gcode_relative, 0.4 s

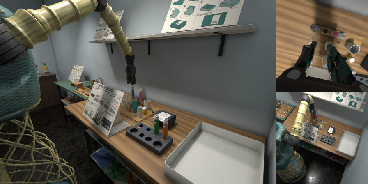R 867 -125 1029, 0 0 -100, -11 -99 0, 42. Base. Camera 7 -945 1335, 72 62 -32, 65 -76 -2

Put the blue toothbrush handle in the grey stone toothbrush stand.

G91 G1 X50.6 Y38.8 Z-5.3
